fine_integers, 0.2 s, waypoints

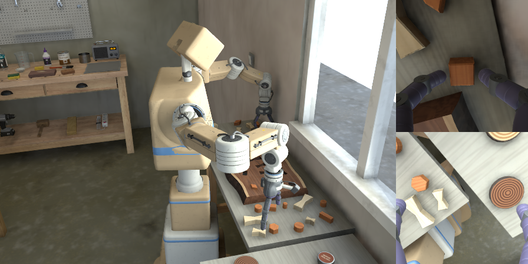R 301 -400 168, 0 0 -100, -50 -87 0, 126, tips 0 -74 146, 0 74 147. L 422 529 32, 0 0 -100, 100 -9 0, 38, tips 0 28 146, 0 -26 147. Base. Camera 81 -1409 996, -2 89 -45, 100 0 -4
30107,-40027,16766,30347,-8124,34,12610,0,-7448,14608,0,7380,14667,42208,52858,3166,-23203,-21122,32,3766,0,2778,14575,0,-2647,14677,0,0,0

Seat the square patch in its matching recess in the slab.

30088,-40082,16749,30354,-8128,29,12610,0,-7436,14613,0,7360,14675,42208,52858,2566,-23176,-21162,15,2318,0,2065,14572,0,-1801,14678,25,-8,14
